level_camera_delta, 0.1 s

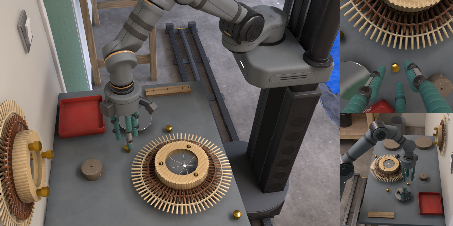R -126 816 741, -1 100 -1, 31 0 -95, 44. Camera 886, 0 69 72, 100 0 0

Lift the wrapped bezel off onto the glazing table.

R521459477500526499506
